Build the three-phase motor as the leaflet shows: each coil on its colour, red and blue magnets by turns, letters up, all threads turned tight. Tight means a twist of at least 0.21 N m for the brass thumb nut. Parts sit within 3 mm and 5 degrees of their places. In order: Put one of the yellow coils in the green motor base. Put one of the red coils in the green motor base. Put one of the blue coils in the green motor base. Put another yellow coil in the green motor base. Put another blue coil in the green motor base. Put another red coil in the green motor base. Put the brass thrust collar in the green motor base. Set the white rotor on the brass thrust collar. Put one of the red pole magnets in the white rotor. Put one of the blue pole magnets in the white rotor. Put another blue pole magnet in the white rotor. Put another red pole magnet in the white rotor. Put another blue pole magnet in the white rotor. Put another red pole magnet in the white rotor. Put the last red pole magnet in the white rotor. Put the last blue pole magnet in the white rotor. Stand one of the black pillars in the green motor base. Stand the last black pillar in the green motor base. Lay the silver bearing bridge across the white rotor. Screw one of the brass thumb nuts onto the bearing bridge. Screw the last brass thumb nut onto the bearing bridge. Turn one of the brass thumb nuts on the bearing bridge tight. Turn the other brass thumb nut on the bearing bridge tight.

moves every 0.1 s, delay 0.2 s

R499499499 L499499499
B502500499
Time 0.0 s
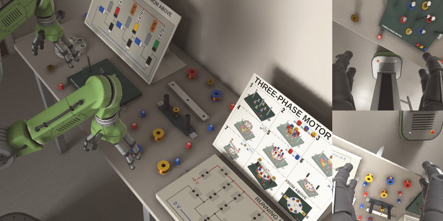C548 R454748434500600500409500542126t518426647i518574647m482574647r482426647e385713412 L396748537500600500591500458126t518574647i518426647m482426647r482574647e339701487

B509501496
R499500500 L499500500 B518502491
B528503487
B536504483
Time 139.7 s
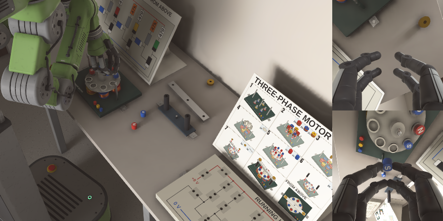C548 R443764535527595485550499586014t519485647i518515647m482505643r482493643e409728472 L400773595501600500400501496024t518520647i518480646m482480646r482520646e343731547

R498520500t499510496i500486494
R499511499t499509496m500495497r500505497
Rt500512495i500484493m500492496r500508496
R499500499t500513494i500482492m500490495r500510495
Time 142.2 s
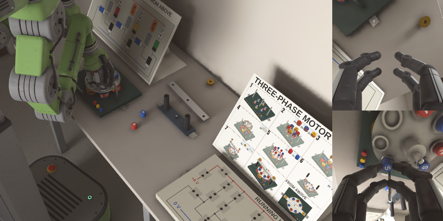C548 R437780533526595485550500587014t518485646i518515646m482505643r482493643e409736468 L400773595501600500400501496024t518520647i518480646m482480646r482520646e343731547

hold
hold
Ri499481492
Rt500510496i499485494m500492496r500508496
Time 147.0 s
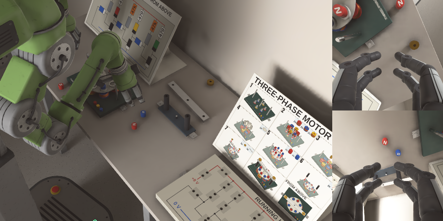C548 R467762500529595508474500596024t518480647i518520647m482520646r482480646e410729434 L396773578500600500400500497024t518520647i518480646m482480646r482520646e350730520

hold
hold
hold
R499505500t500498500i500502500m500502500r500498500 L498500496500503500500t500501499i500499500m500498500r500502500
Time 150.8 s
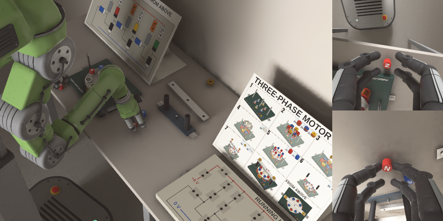C548 R468794498528596508474500597016t518484647i518515646m482511645r482488645e408738430 L387788544499600498429500570026t518521647i518479646m482478647r482522646e328733498

R500492500
R497481504i500481493
R493467512i500481492
R488454524t500514494i500480492m500491496r500509496
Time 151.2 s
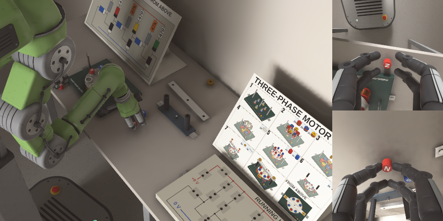C548 R468791499528596508474500597014t518485646i518515646m482506643r482494642e408738430 L387788544499600498429500570026t518521647i518479646m482478647r482522646e328733498

R481448538
R476449547
R474453552
R474464553e515481548 Le500501500
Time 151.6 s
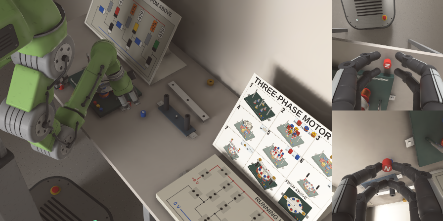C548 R462772510529595508474500597014t518485646i518514646m482506643r482494642e414735435 L387788544498600498429500570026t518521647i518479646m482478647r482522646e328733498

R473480552
R475496546
R479509538
R486521527
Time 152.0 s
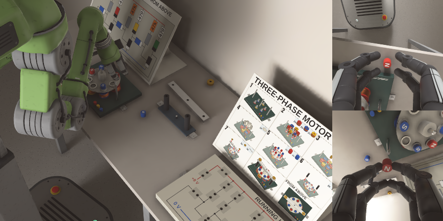C548 R451760532529595507475501597014t518485646i518514646m482506643r482494643e421729455 L387788545499600498429500570026t518521647i518479646m482478647r482522646e328733498

R493532513
R497532504501500500500
R499523499
R500512499
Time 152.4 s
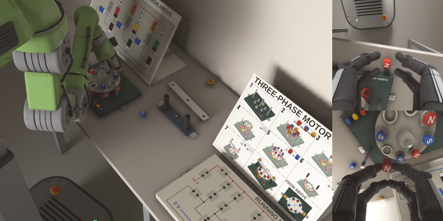C548 R446770541529596506475501597014t518485646i518514646m482506643r482494643e421732464 L387788545499600498429500570026t518521647i518479646m482478647r482522646e328733498

hold
hold
hold
R500507498 L500504498501501500500
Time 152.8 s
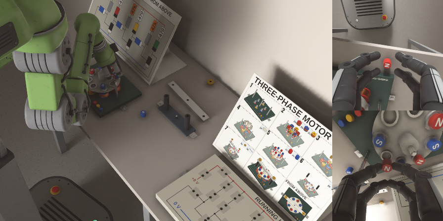C548 R446775542529595507475500597014t518485646i518514646m482506643r482494643e421735463 L387788545499600498429500570026t518521647i518479646m482478647r482522646e328733498

R499513497 L500508498
R499512498 L500512498
R499506499 L500513498
R500504499 L499512499
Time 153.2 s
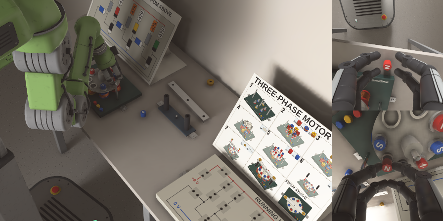C548 R446778541529595507475500597014t518485646i518514646m482506643r482494643e421736462 L387790544498600499429500571026t518521647i518479646m482478647r482522646e328733498

R500504499 L499508499
R500504499 L500504499
R499504499 L500501499
hold
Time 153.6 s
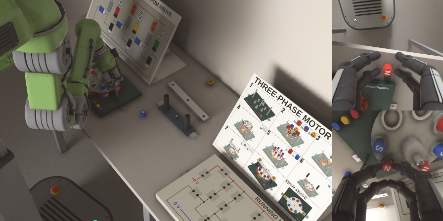C548 R446781541529595507475500597014t518485646i518514646m482506643r482494643e421737461 L387795544498600499430500571026t518521647i518479646m482478647r482522646e327735498

hold
R500501499t500511496i500485494m500493497r500507497 Lt500497500i500502500m500503500r500498500
Rt500504499i500495498m500498499r500502499 Lt500495500i500504500m500505500r500496500
Rt500499500i500501500m500501500r500499500 Lt500495500r500496500
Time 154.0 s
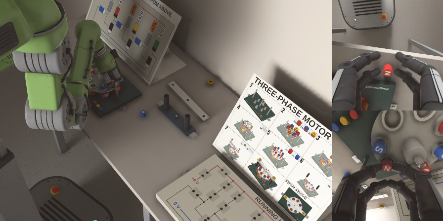C548 R446781541529595508475500597014t518484646i518514646m482506643r482494643e421737461 L387795544498600499430500571026t518521647i518479646m482478647r482522646e327735498

Rt500499500m500501500r500499500 Lt500495500i500504500m500505500r500496500
Rt500499499i500502500m500502500r500498500 Lt500495500i500504500m500505500r500496500
R500499500t500498500i500502500m500502500r500498500 Lt500495500i500504500m500505500r500496500
Rt500497500i500503500m500503500r500497500 Lt500495500i500504500m500500499r500501500
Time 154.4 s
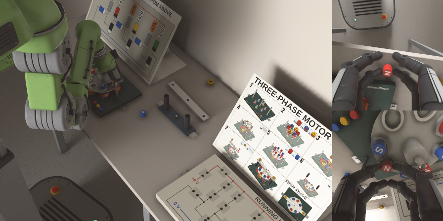C548 R446782541529595507475500597018t518482647i518516646m482507643r482492643e421737461 L387795544498600499430500571016t518515647i518483646m482483647r482518646e327735498

Rt500498500i500502500m500502500r500498500 Lt500495500i500504501m500499500r500501500
Rt500500499i500502500m500507502r500494502 Lt500495500i500504501
Rt500501500m500508503r500493503 Lt500495500i500505500
Rm500508503r500492503 Li500506500
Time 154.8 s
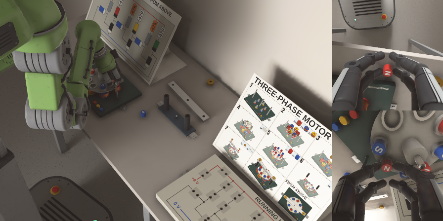C548 R446782541529595507475500597023t518480647i518518646m482510643r482490643e421737461 L387795544498600499430500571006t518509647i518487647m482484647r482518647e327735498

Rt500500501i500501500m500505502 Li500506500
Rm500503501r500496501 Lt500497498i500505498m500506498r500495498
Lt500492496i500511494m500513495r500488496
R500499499 Lt500495498i500505497m500507498r500493498
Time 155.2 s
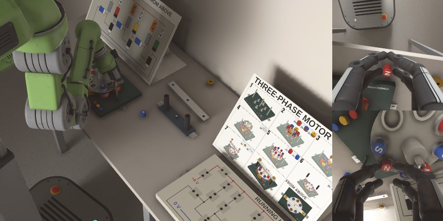C548 R446782541529595507475500597023t518480647i518520646m482518646r482481646e421737461 L387795544498600499430500571000t518505647i518492648m482484647r482518647e327735498

R500495499m500501500
R500488499 L500499499
R500476499 L500495499t500497498
R503466499 L502488499500500499500
R514469497500498501500 L511474496i500505498
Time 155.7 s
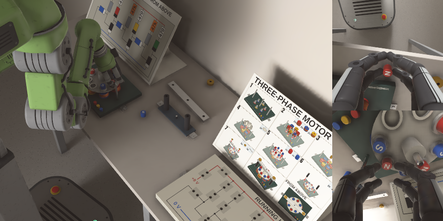C548 R446780541529595507475500597024t518480647i518520646m482519647r482480646e421736461 L387795544498600499430500571000t518504647i518492647m482485647r482517646e327735498

R527479495500495501500 L523462493
R540492488500493500500 L541461488t500497499
R548503480500491500500 L555468484499501501500i500504498
R546519469500490500500 L561480482
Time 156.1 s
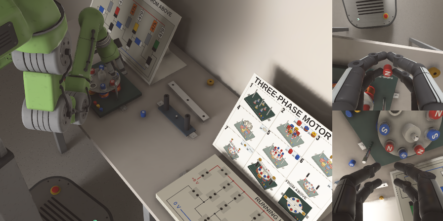C548 R452768540528596509471499596024t518480647i518520646m482520647r482480646e422733463 L392785543500600499430500571000t518505646i518492647m482485647r482517646e329733501

R539531459500490499500 L557491483500501500500e542495518
R527539453500491499500 L539497487500501499500
R516538453500492499500 L521498492
R507528465500494499500 L507499496t500498499
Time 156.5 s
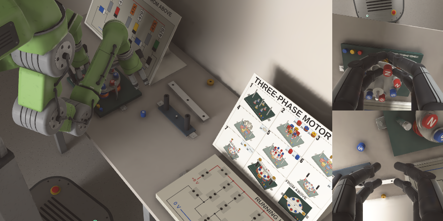C548 R470775529526596513458499591024t518480647i518520646m482520647r482480646e422736454 L415776536498600499430499572000t518505646i518492647m482485647r482517646e346731511

R501516480
R500506492500499499500
R500502498
hold
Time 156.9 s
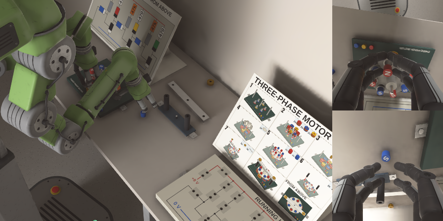C548 R475786514525596515450499587024t518480647i518520646m482520647r482480646e416739443 L421776534499600499431500572000t518505646i518492647m482485647r482517646e351731512

hold
hold
R499503500t500498500i500502500m500502500r500498500 L498507500
R499507501499499499500 L498514500500500501500
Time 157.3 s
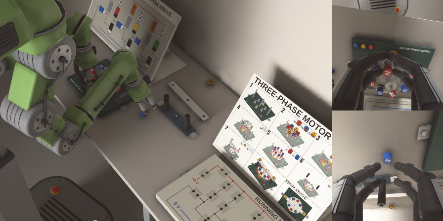C548 R475787514525596515450499587024t518480647i518520646m482520647r482480646e415739442 L421776534499600499431500572000t518505646i518492646m482485647r482517646e350731512

R499511501i500501500 L499513500
R499512500500500500500 L500508500
R499511499 L499505500
R499507499 L499504499
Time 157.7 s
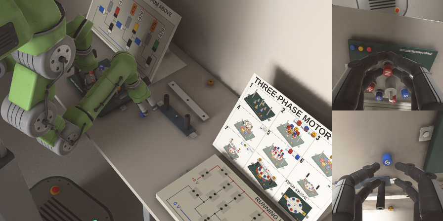C548 R475789514526596514449501586027t518479647i518521647m482521647r482479646e416739442 L421780534498600499431500572000t518505646i518492646m482485647r482517646e350732512

L499504499
L499504499
hold
R500500499
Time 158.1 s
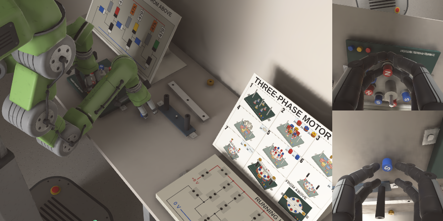C548 R475793514525596515450500587027t518479647i518521647m482522647r482478646e415740442 L421783534498600499431500572000t518505646i518492646m482485647r482517646e350733512

hold
R499500500
Rt500504500i500497500m500497500r500503500 Li500503498
Rt500506500i500495500m500495500r500505500 Lt500503499i500499499m500503499r500497499
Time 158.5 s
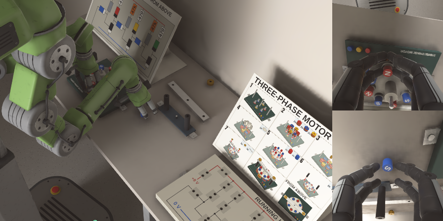C548 R475793514525596515450500587027t518479647i518521647m482522647r482478646e415740442 L421783534498600499431500572000t518505646i518492646m482485647r482517646e350734512

Rt500506500m500495500 Lt500511500i500492500m500499500r500501500
Rt500505500i500495500m500495500r500505500 Lt500516500i500487501m500496500r500503500
Rt500501500i500495500m500495500r500505500 Lm500495500r500503500
Rt500505498i500493498m500494498r500506498
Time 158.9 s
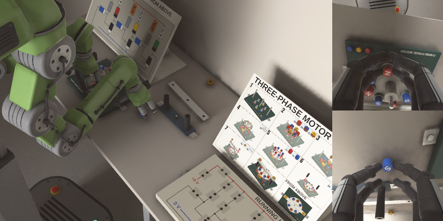C548 R475793514525596515450500587018t518484647i518518647m482518647r482482647e415740442 L421783534498600499431500572002t518508646i518490646m482484647r482517646e350734512

Rt500510495i500486494m500488494r500512495 Lm500498500
Rt500515493i500481491m500484492r500515492
Rr500512494 Li500501500
Rt500515494i500480491m500491496r500509496 Lt500499501
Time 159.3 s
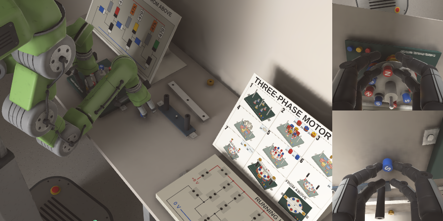C548 R475793514525596515450500587015t518485647i518516647m482510645r482489645e415740442 L421783534498600499431500572026t518521646i518479647m482480647r482520646e350734512

R499498499
R499494499 L499500500
R499487500500499500500
R495472503500496500500
R489457506500490500500 L499498499
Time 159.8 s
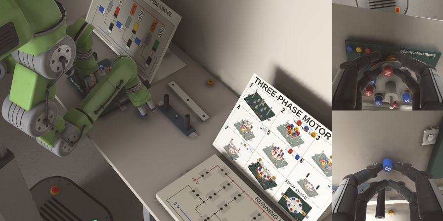C548 R475793514525596515450500587014t518486646i518516646m482505642r482494643e415740442 L421783534498600499431500572024t518520647i518480647m482480647r482520646e350734512

R478448511500480500500 L499494499
R467445518500471500500 L498488500500500499500
R458450524500462500500 L494478505
R453459527500456500500 L488473511
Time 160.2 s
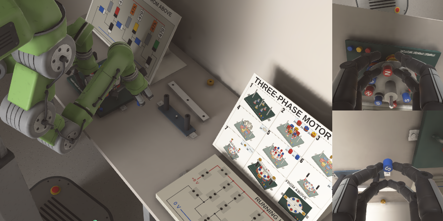C548 R471777517523596519437500578014t518486646i518516646m482506642r482494643e416737442 L421782534498600499431500572024t518520647i518480647m482480647r482520646e350733512

R450475529499453500500 L476479524
R449489530499453501500 L464490537501500500500
R448497530500452501500 L456497545
R448500530501452501500 L453500548501500500500
